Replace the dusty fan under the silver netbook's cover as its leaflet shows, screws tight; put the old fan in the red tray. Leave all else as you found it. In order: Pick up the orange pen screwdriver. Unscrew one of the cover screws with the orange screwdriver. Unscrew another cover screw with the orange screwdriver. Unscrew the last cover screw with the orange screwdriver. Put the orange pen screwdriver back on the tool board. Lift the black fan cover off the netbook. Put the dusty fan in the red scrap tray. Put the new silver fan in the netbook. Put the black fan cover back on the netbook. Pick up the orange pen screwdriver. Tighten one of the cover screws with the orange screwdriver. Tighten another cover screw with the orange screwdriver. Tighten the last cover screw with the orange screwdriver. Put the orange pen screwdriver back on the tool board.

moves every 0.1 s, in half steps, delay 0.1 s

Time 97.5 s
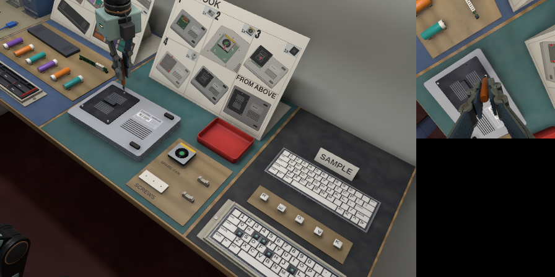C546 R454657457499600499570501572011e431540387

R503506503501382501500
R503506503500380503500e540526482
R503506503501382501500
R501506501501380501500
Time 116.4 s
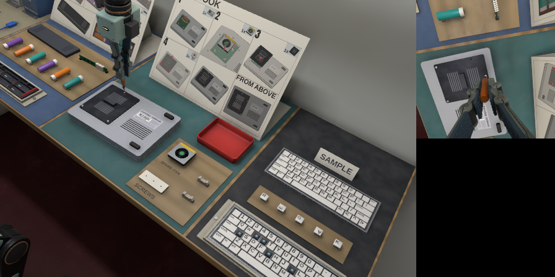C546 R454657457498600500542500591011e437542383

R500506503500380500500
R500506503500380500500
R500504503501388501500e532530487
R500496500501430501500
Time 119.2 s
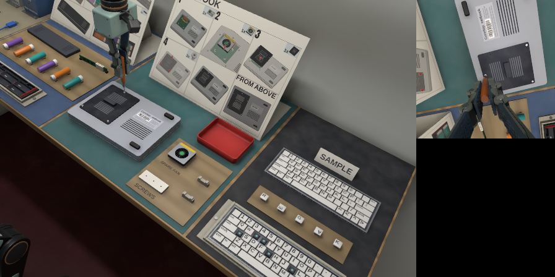C546 R453655457502600499436500423011e409536400

R501500501500618500500
R501500499499618499500
R503502500499608499500
R501500501499566499500
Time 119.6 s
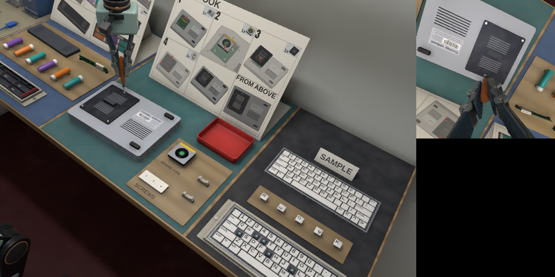C546 R454656457500600498400500503011e404539405

R501500499500524500500
hold
hold
R500504500
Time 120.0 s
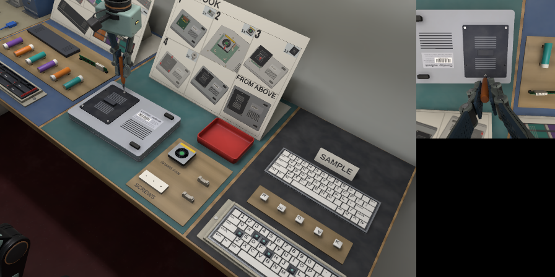C546 R454656457499600498405500532011e402539406

R500508500500500497500
R500510500
R499510501500492500500
R499510501501450501500
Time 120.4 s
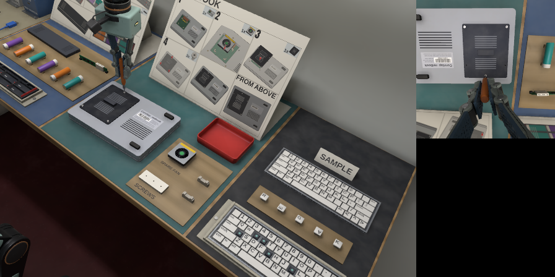C546 R454657458500600498405501532011e402540406

R497510500501406501500
R496510498499386501500
R497510497499380501500
R497508497500380503500
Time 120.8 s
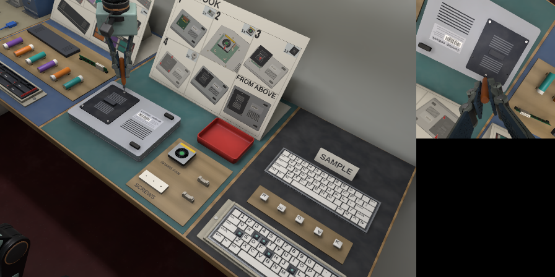C546 R454657458501600499401501486011e405538404

R499508496500380503500
R499508496500382503500
R499508496499380501500e541498476
R500508497499380501500
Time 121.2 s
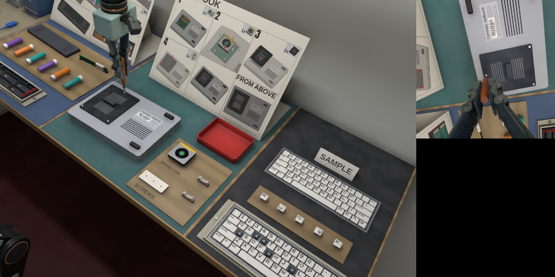C546 R453657457502600500459501409011e411536399

R500508497500380503500
R502508496500380503500
R502508496499382501500
R502508496499382501500
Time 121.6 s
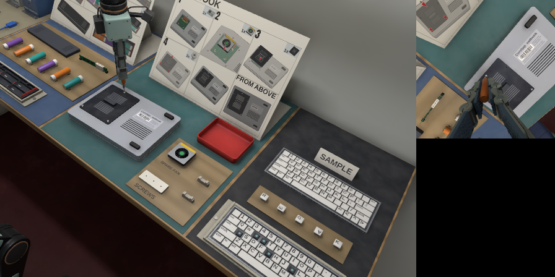C546 R453657457502600501546500411011e419536393

R502508496499380501500
R503508497500380503500
R503508497499382501500
R504508499500380500500
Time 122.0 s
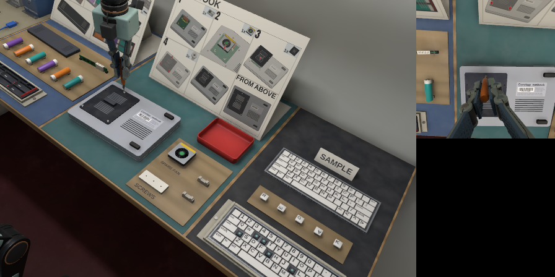C546 R454657457500600502598500479011e426537389

R504508499500382500500
R503508500499380501500e545524481
R503508500499380501500
R503508500501382501500
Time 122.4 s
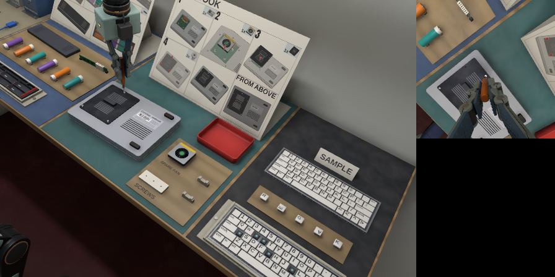C546 R454657457499600501577500564011e434540385

R503508500501380501500
R503508503501380501500
R503508503500380503500
R503508503501382501500
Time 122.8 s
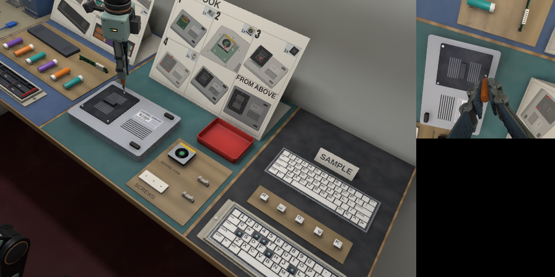C546 R454657457499600500498500600011e441545381

R500506503501390501500
R501496501503430500500
R501488501501482499500
R501486499500544500500
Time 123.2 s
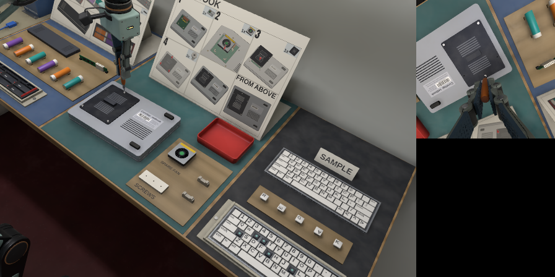C546 R454657458499600499432500573011e446549379

R499494499500592500500e483484505
R500500497500614500500
R499500496500618500500
R500500497499616499500
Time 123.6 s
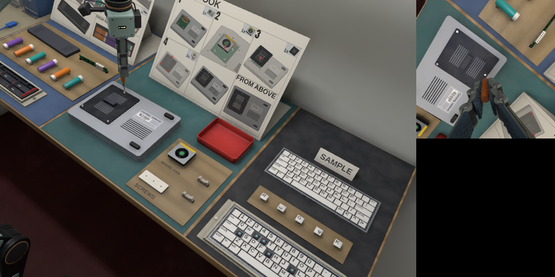C546 R454655457498600500482500598011e442546380

R499502499499616499500
R499500499500616500500
R499498499500618500500
R499500499499618499500
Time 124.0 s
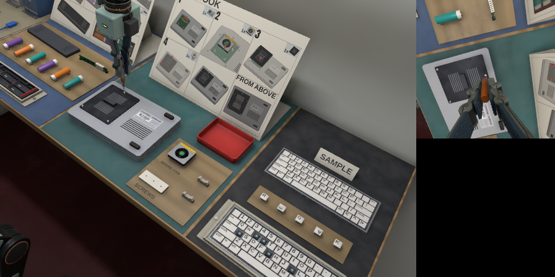C546 R454655457499600501565500576011e435540383

R497502500499616499500
R497500500499618499500
R497500500500618500500
R497500500501618499500e471490516
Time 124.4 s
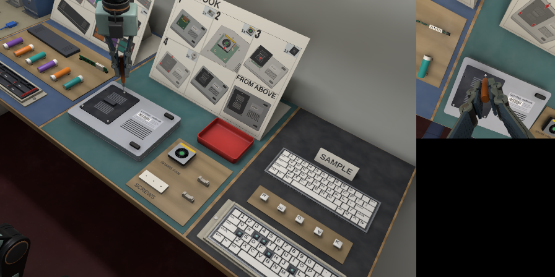C546 R454655456500600501600500497011e427537387

R497500500499618499500
R499500501499618499500
R498500504499618499500
R500500503501618499500
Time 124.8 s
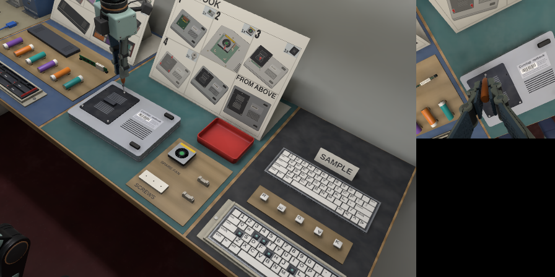C546 R453655457501600501560500420011e420535392

R500500503501618499500
R500500503499618499500
R500500503499618499500
R501502501499618499500
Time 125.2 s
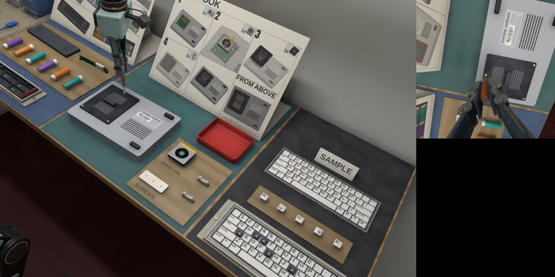C546 R453655457502600500475500403011e413535397

R503500500500618500500
R503500500501616499500
R503500500500618497500e478508518
R500502500499616499500
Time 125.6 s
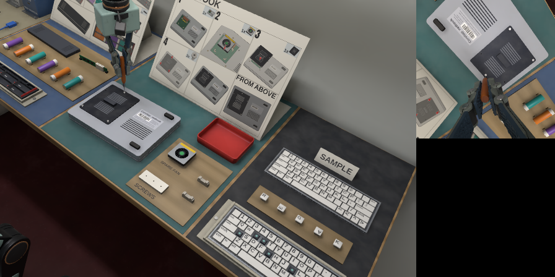C546 R454655458501600499409500459011e407537402

R503502500500610500500
R503500500500570500500
hold
hold
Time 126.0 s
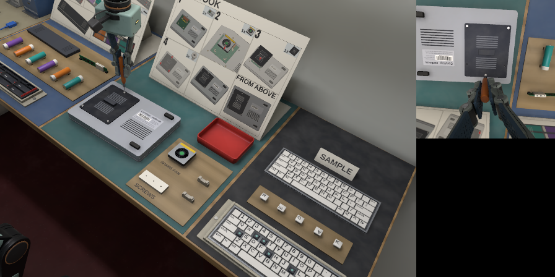C546 R454656458500600499405500531011e403539405

R499500501500500500500
hold
hold
R500504500
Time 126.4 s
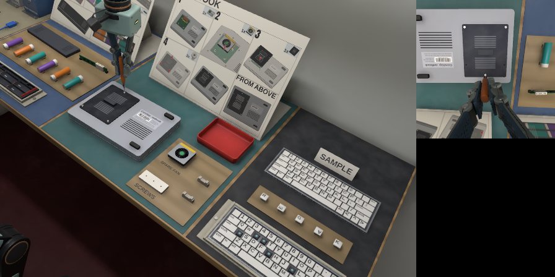C546 R454655458500600499405500533011e403539405

R500508500499500501500
R500510500
R500510500499492501500
R499506499500454500500
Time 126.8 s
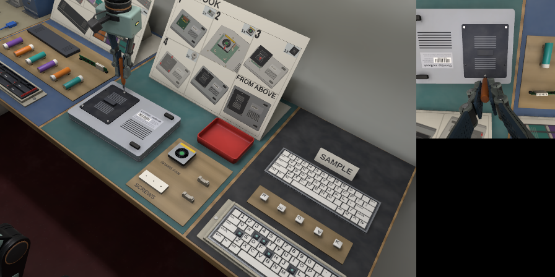C546 R454657458499600498405500533011e403540406

R497506500501412501500
R499506499501394501500
R499506499500390503500
R499506499501388501500
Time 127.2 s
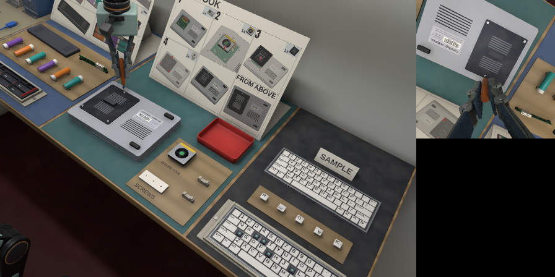C546 R454657458500600497402500479011e406539404

R499506499501390501500
R499506499501390501500
R499506499499388501500
R500506497499388501500
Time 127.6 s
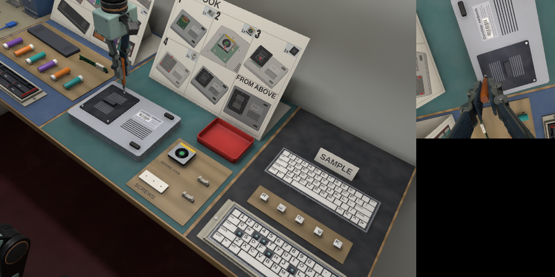C546 R453657457502600498450500414011e411537399

R500506497500390503500e536496475
R500506497501388501500
R500504497501388501500
R500504497500390503500
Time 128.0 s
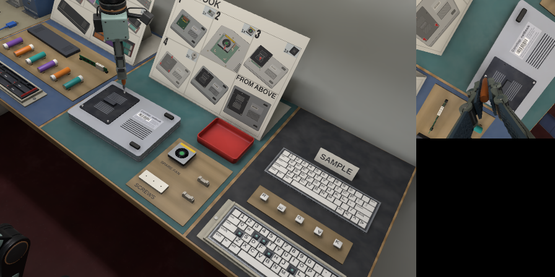C546 R453657457503600500531499405011e417536394

R502504496499390501500
R503504497499388501500
R503504497500388500500
R501504499501390501500
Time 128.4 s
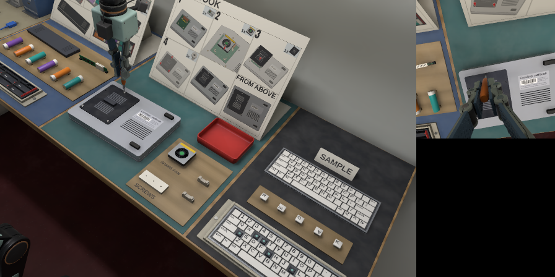C546 R454657457502600502591499459011e424536390

R503504500500388503500
R503504500499388501500e543520479
R503504500500388500500
R503502500501390501500
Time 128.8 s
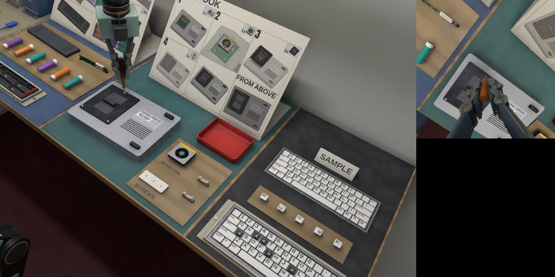C546 R454657457500600502591500540011e432539385

R504502502501388501500
R503502503501390501500
R503502503500390500500
R501502504500390500500
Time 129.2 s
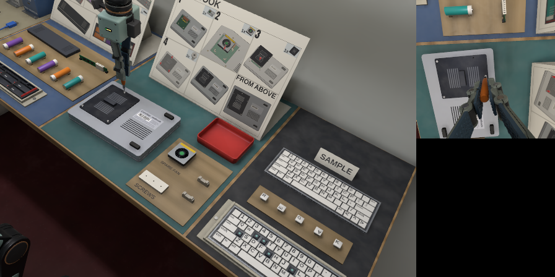C546 R454657457498600501531500595011e440544381

R500502503501392501500
R501500501503408500500e526522487
R501498499503428500500
R501496499500450500500
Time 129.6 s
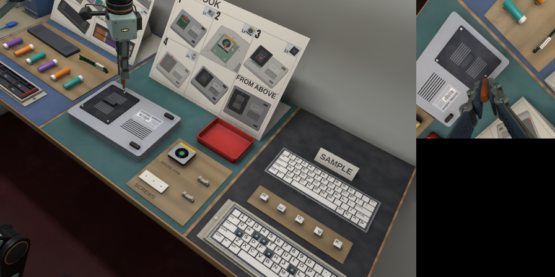C546 R454657457498600499462500593011e445549380

R500494497500468500500
R499492499500480500500
R501490499500488500500
R501492499
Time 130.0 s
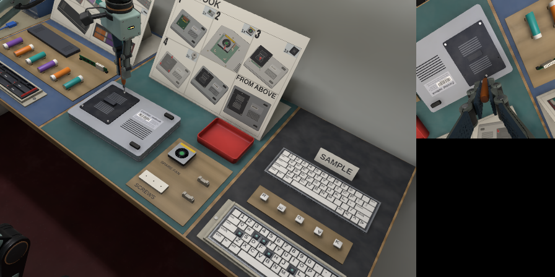C546 R455656457498600499432500574011e447550378

hold
hold
hold
R500488500
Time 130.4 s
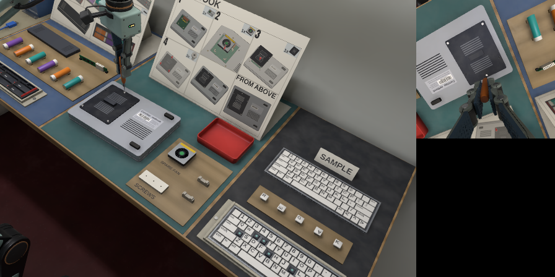C546 R455655457498600499431500572011e447550378

R503476497500504500500
R522472477500530500500
R543478452499558501500
R556488434499580501500
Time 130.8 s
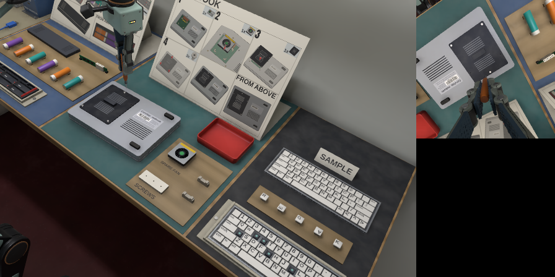C546 R457651455498600499438500578011e446547375

R565498426500592500500
R570500422500598500500
R570500422499598499500e496478457
R571500421497598500500e494480462
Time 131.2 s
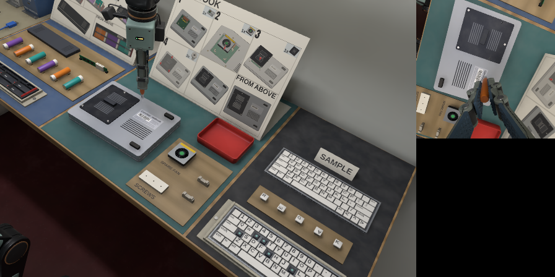C546 R472649437497600501510499600011e445540365

R570500422499596499500e493482469
R570498422499596499500e491484473
R570498422499598499500
R570500422499598499500
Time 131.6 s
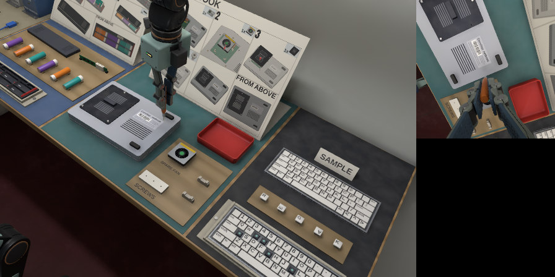C546 R488649419499600502574500567011e443536358

R571500424499598499500
R570500422499598499500
R570500422499598499500
R568500423499594499500
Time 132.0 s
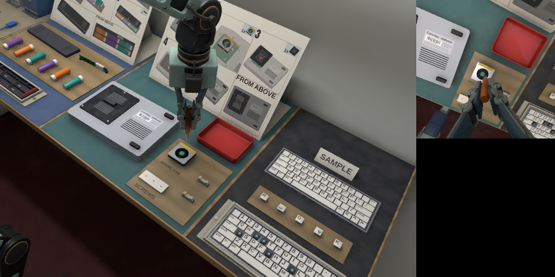C546 R503649402501600502600499497011e443535354

R562506429503588497500
R549526452516566491500
R532542476526538484500
R516540491525516483500
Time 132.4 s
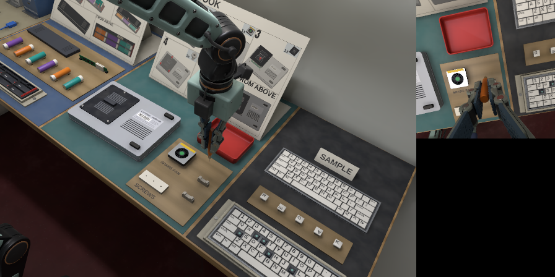C546 R515653389507599509582499443011e445536351

R506530500519504485500
R500516503512500492500
hold
hold
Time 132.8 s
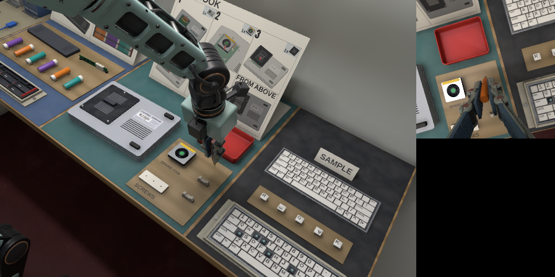C546 R517658389516597520580500440011e445536344

R500506503
R500516503
R501524501
R501526501
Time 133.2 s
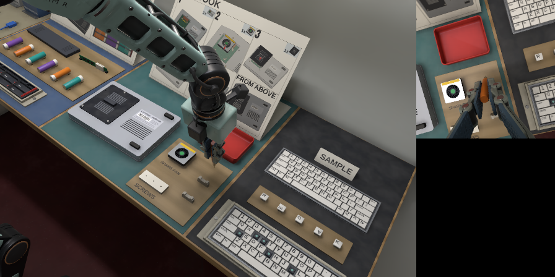C546 R517660389515597520580500440011e446536344

R501522501
R501516501501500499506
hold
R497506500
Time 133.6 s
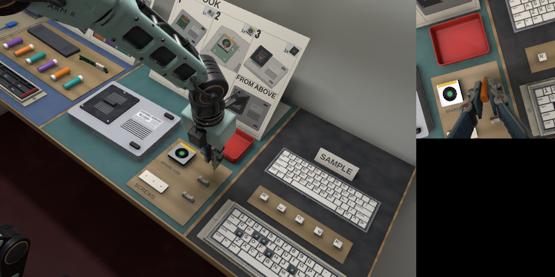C546 R517664389516596521580500440011e448539345

R497508497497500503500
R495508494
R493510493496500504500
R492510491496500504500
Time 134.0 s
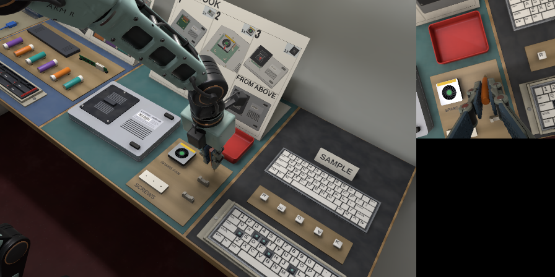C546 R517665388515597520580500440012e448539345

R492512491494500505500
R492512491494500505500
R492508491494500505500
R492508488494500503500
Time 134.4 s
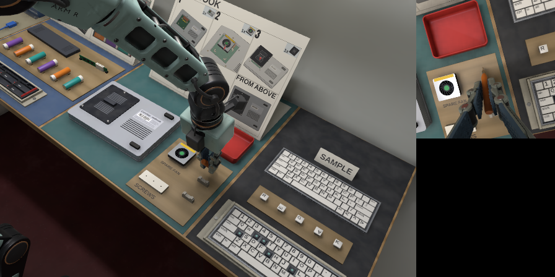C546 R515667386512598516580500440012e448539346

R493510490494500503500
R493512490494500505500
R495512491494500505500
R493512493493500504500
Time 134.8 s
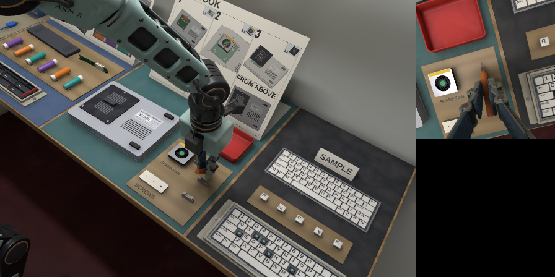C546 R513669384509599512580500440012e449540348

R495510494494500503500
R496510496496500504500
R497510494496500504500
R499510496
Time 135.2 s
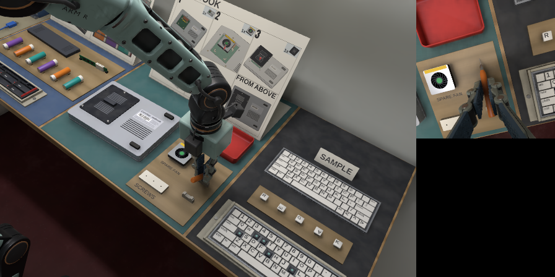C546 R512671383506600508580500440012e450542349

hold
R499502499499500501500
hold
hold
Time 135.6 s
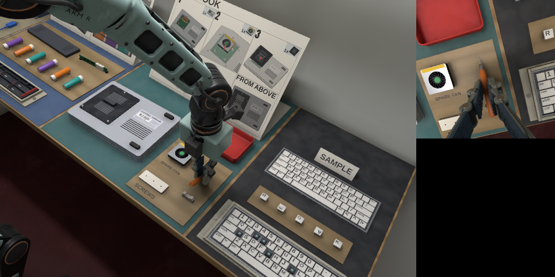C546 R512672382505600507580500440012e451542350

R497500497506500495500
R494498497515500489500
R495498494522500485500
R495500491525500483500
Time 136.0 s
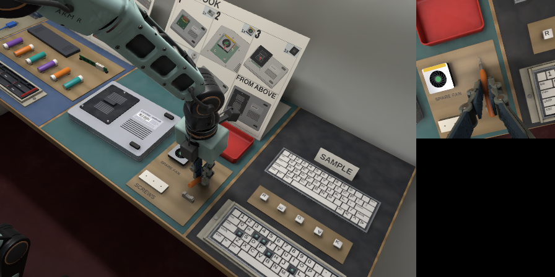C546 R511672382511598514580500440012e449541347

R493504493526500481500
R492506491526500481500
R495510491526500481500
R496510493525500483500
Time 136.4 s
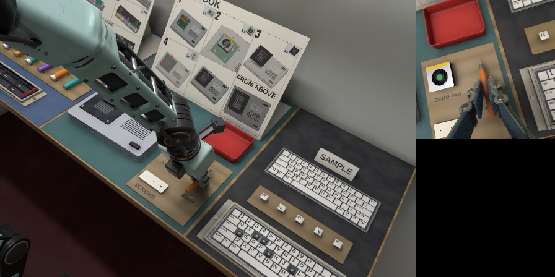C546 R510673380525592531580499440012e448539331

R496508496517500489500
R496508496
R499506499501498499500
hold
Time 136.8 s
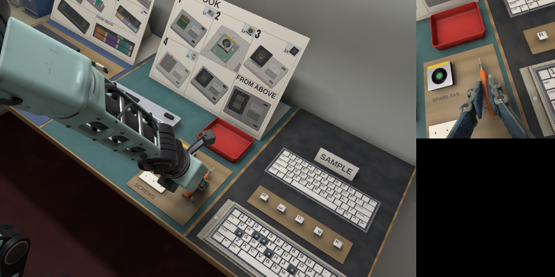C546 R509675379531586540580500440012e448544317

hold
R499500499500500500514
hold
R500488500
